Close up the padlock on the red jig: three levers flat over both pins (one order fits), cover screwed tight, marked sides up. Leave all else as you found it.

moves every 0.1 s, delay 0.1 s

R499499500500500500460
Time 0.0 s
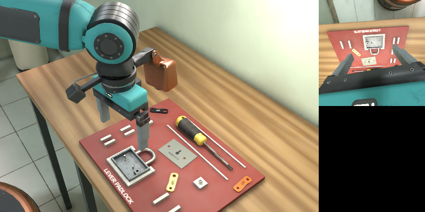C540 R480625375500600500428500570110

R501501507500500500460
R505505518500500500460
R511511534500505500460
R516516548500513500466
R520519559500522500500
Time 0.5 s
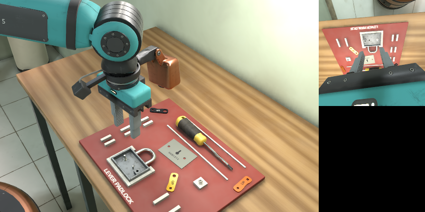C540 R483628383500600500431500573030

R522521565500530499500
R523522568500536499500
R523523569501540499500
R523523568501541499500
R522522566501540500500
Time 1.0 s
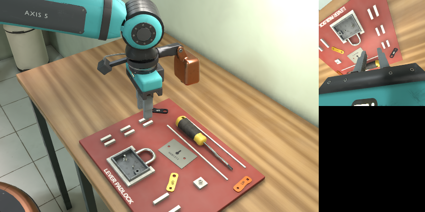C540 R493638411500600500476500597030

R520521561501535500500
R517521553500529500500
R513522541500522499500
R509524528500516499500
R505523516501510499500
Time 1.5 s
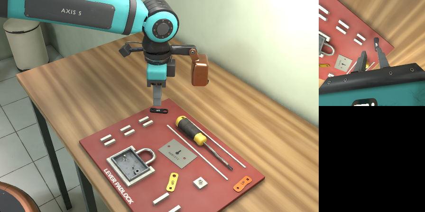C540 R498646428500600499509501600030

R502520508
R500513503
R499507501500501500500
hold
hold
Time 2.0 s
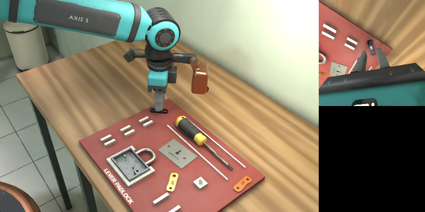C540 R499652430500600500514500599030

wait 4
R498498500
R497497500
hold
hold
hold
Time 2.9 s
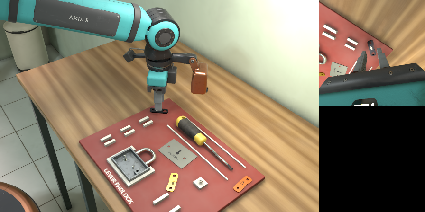C540 R499652430500600500514500599030

R499500500
R500507500
R500514500
R500516500
R500514500
hold
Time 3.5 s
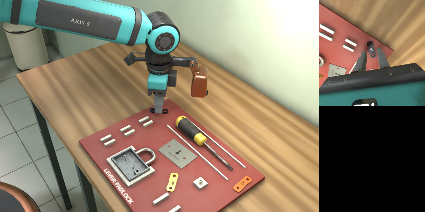C540 R499656430500600500514500599030

R499503500
hold
R499499500500500500478
hold
hold
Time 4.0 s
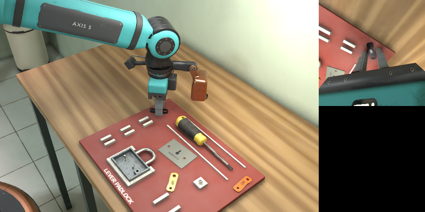C540 R499657430500600500514500599017

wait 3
R499493500
R498486499500499499500
R496473494500490499500
R492463486500479500500
R487467472500463500500
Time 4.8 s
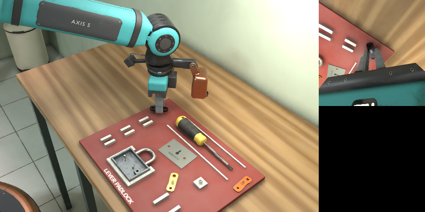C540 R499653429500600500509500600017

R483477461500451500500
R481489455500442500500
R481495455500439500500
R481497456500437500500
R482498458500437501500
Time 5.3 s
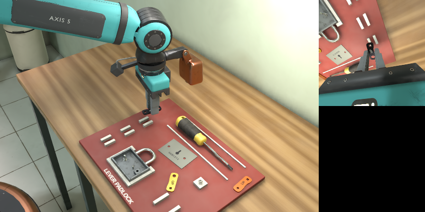C540 R493646414500600500444500583017

R482498458500437500500
R482499459499437500500
R482498458499436500500
R481498457499436500500
R480500455500438501500
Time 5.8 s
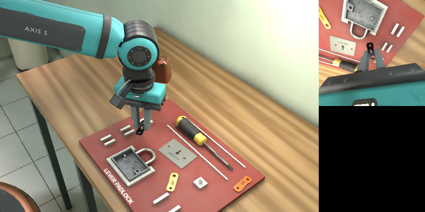C540 R487646398501600500401501513017

R480501455500442501500
R482507460500452501500
R486512468499463500500
R491515480499476500500
R495514490
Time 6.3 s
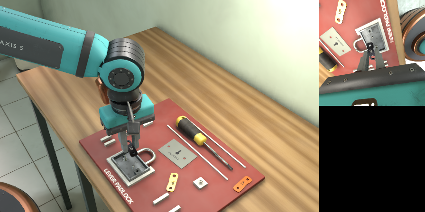C540 R480648382500600501415500447017

R498509496
R498505499500498500500
hold
hold
hold
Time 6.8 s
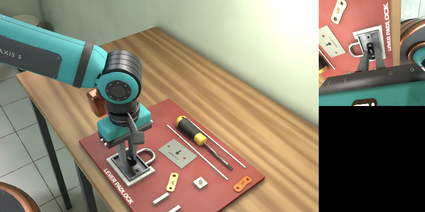C540 R480652381500600500419500441017

hold
R499500499
R499502499500499500500
R499504499
R499505500
R499505500
R499505500
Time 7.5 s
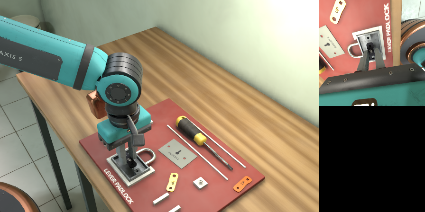C540 R480654381500600500420500440017

R499504500
R499504500
R499505500
R499505500
hold
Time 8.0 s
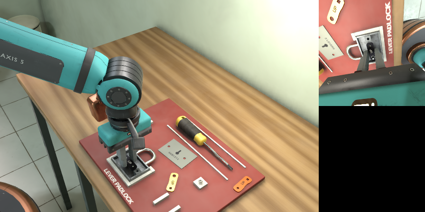C540 R480656381500600500420500440017

hold
hold
R499499500500500500510
R499499500500500500506
hold
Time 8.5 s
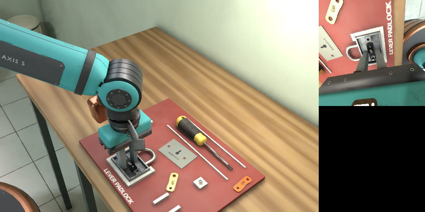C540 R480657381500600500420500440023

hold
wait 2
R498493500
R500486499500502499500
R507474495500509499500
R518466490500519500500
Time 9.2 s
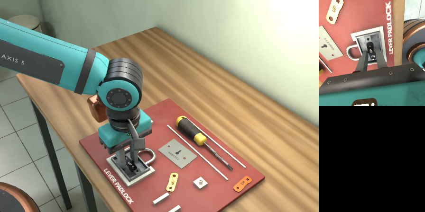C540 R480655381500600500419500441023

R534469482500535500500
R547480476500548500507
R553491473500555500500
R553498473500554500500
R544505477500544499500
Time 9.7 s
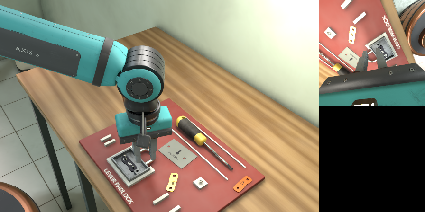C540 R495646373500600500401500489023

R534511482499533499500
R520514488499520499500
R510514494499511499500
R503509498
hold
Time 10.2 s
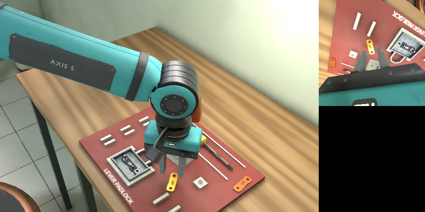C540 R506651368500600500403500526030

hold
R499500500
hold
hold
R499507500
R499514499
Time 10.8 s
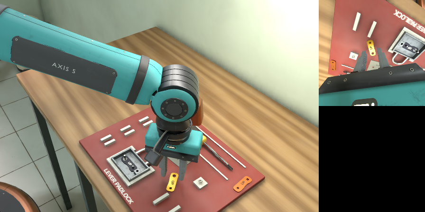C540 R506652368500600500404500527030

R499517499
R499514499
R499507500501500500500
hold
hold
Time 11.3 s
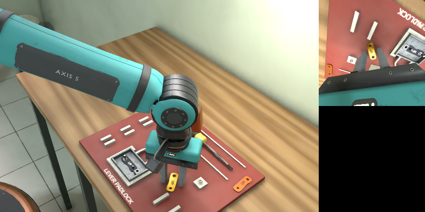C540 R506657367500600500404500527030

R499499500500500500478
hold
hold
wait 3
R499493500
R497485501500499500500
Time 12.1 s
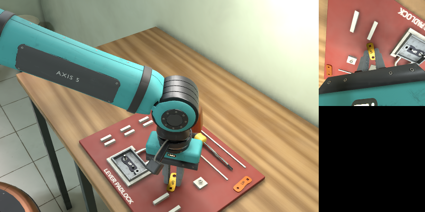C540 R506657367500600500404500527017

R491472504500492500500
R481463509500481500500
R464467518500465500500
R450478525500451500500
R443490528500446500500
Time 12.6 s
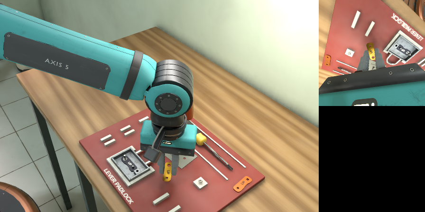C540 R500648371500600500400500504017

R444498527500447500500
R453506523500457501500
R464512518500467501500
R477515511500479501500
R488515506
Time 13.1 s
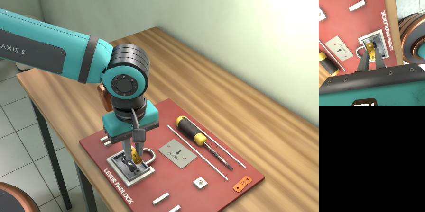C540 R482648380500600500416500446017

R494510502
R497505501
hold
hold
hold
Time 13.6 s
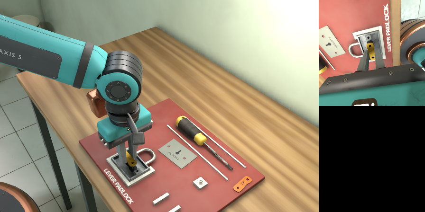C540 R480652381500600500420500441017

hold
R499501500
R499503500
R499504500
R499505500
R499505500
R499505500
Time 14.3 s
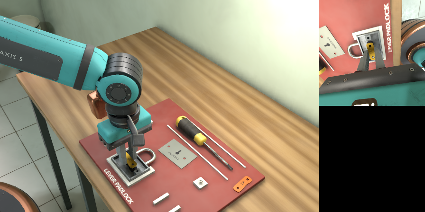C540 R480654381500600500420500441017

R499505500
R499505500
hold
hold
hold
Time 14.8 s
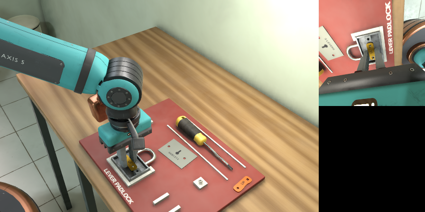C540 R480656381500600500420500441017

R498500500500500500510
R498500500500500500506
hold
hold
hold
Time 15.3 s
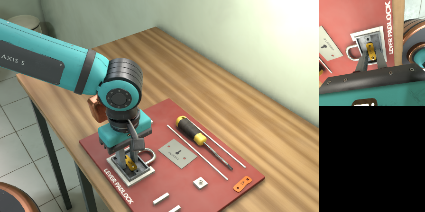C540 R480656381500600500420500441023

hold
R499493500
R501486499500501500500
R509474497500505500500
R521467495500512499500
R541471490500523499500
R558481486500534500500
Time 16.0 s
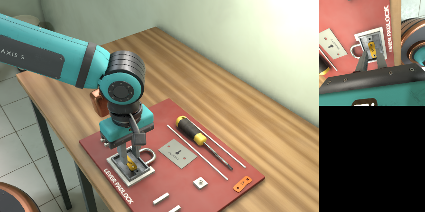C540 R483649380500600500416500446023

R571492483500544500500
R577497482500551500500
R578499481500556499500
R578499481500558499500
R577499481500556499500
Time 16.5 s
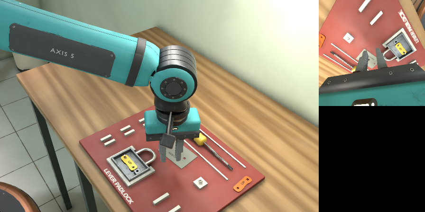C540 R511646374499600500400499505023

R575499482500553499500
R568500484500545499500
R560501485499537499500
R548506488499527499500
R536511491499520499500
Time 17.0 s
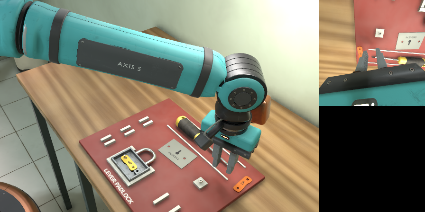C540 R538646368499600500423499564023

R522514495500512499500
R511513498
R503509499
R500505500500501500500
hold
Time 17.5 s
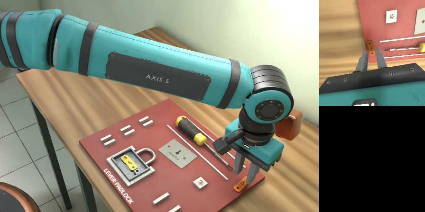C540 R546651366500600500433500574023

hold
hold
hold
R499506499
R499513499
R499516499
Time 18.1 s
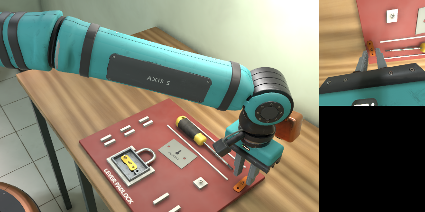C540 R546653366500600500433500574023

R499513500
hold
hold
hold
R499499500500500499485
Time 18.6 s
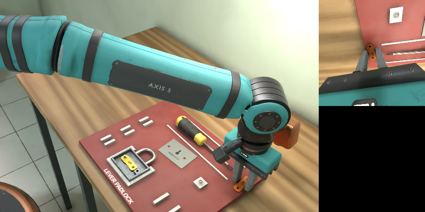C540 R546657366500600500433500574023

hold
hold
hold
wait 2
R498493500
R497485500500501500500
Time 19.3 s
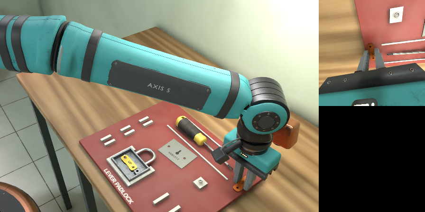C540 R546657366500600500433500574017

R490472502500506500500
R479463504500514500500
R459467509500527500500
R441478513500539500500
R427489517500550500500
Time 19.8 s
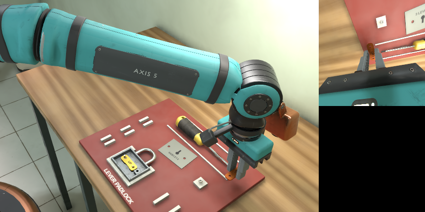C540 R537647368500600500452500588017

R421495518500557500500
R420497518500562500500
R420498518500563501500
R421498518500562501500
R423499518500559501500
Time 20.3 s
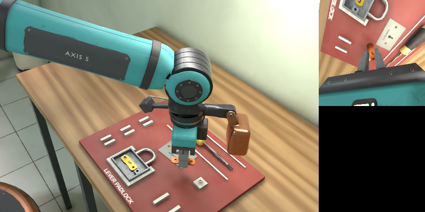C540 R506646374500600500530500595017

R429500516500551500500
R437501514500542500500
R449506511500532500500
R462511508500523501500
R476515505500514501500
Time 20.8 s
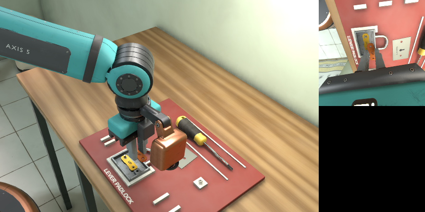C540 R483648379501600500576500565017

R487515503
R494510501500503500500
hold
R498501500
hold
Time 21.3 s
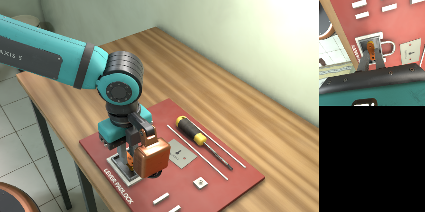C540 R480652380500600500580500560017

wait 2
R499500500
R499502500
R499504500
R499505500
R499505500
R499505500
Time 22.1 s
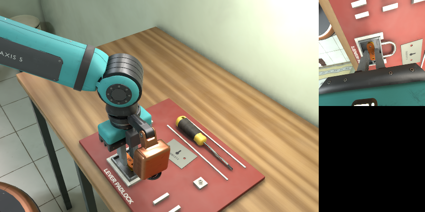C540 R480654380500600500580500560017

R499504500
hold
hold
hold
R499500500500501500510
R499500500500501500506
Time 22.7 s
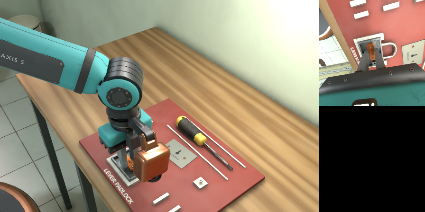C540 R480655380500600500580500560017

hold
hold
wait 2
R499492500
R500485500500502500500
R505471502500511499500
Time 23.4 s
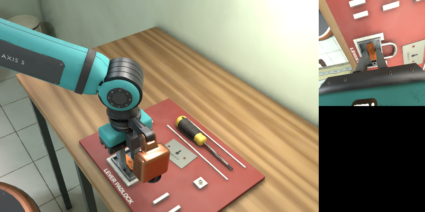C540 R480655380500600500581500559023

R512462504500524499500
R524465507500540500500
R535475510500552500540
R542488512500560500540
R544495513500564500540
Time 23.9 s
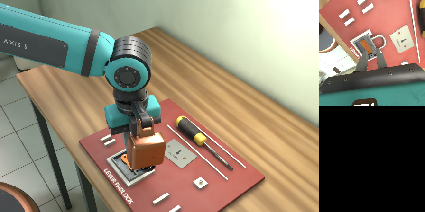C540 R488644382500600500598500520035

R545498514500565500540
R545500514501564500532
R541504513501555500500
R535509511500544500500
R523512507500529500500
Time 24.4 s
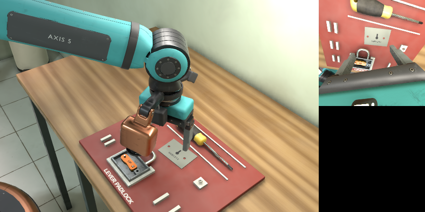C540 R506644388500600500581500442096

R512513504500516499500
hold
R500505501
R499501500500501500500
hold
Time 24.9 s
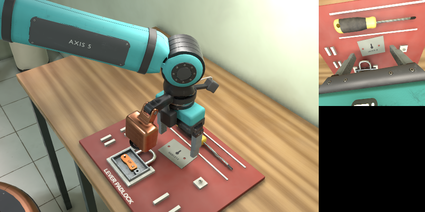C540 R510648389500600500568500427096

hold
hold
R499508500
R499517500
R499523500
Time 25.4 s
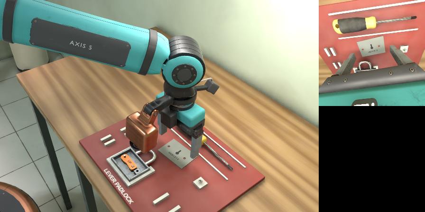C540 R510650389500600500568500427096

R499522500
R498517500
R498511500
R498506500
R499502500
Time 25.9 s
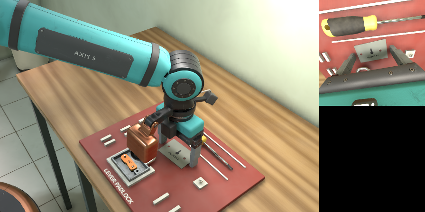C540 R510657389500600500568500427096

hold
R499499500500500500476
hold
hold
hold
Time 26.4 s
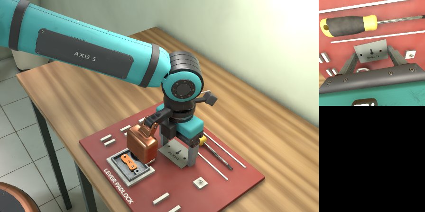C540 R510657389500600500568500427083

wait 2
R499493500
R499486500500497500500
R498473500500487500500
R496463499500473500500
R491462497500458499500
R484468495500446500500
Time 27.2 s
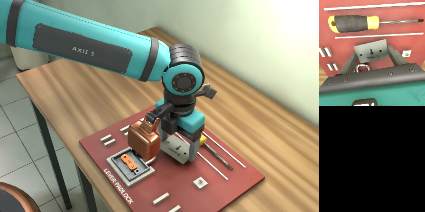C540 R510650389500600500579500439083

R478478493500439499500
R475486492500436500500
R474492492500435500500
R474495492500435500500
R475497492500435500500
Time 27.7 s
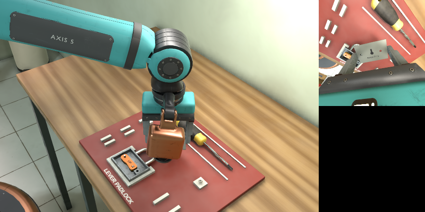C540 R502643386500600500599500516083

R475497491500435500500
R475499491500435500500
R475498492500435499500
R474499492500435499500
R474499492500434500500
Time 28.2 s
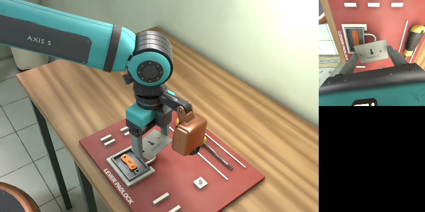C540 R493643383500600500551500586083

R472502491500434500500
R473506491500435500500
R476513492500438500500
R482519494500444500500
R489522497500459500500
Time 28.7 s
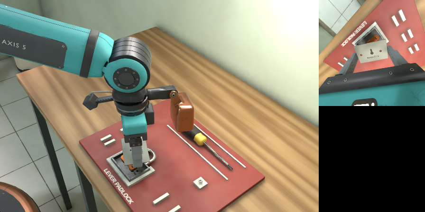C540 R483646380501600500467500594083

R494518499500476500500
R497512500500489500500
hold
hold
R499499500500499500500
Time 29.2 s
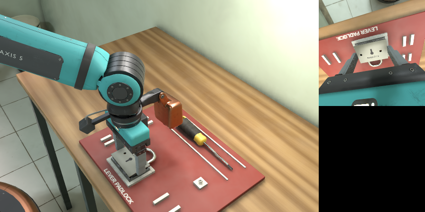C540 R481652379500600500441500581083

hold
hold
hold
R498500500
R498502499
R498504499
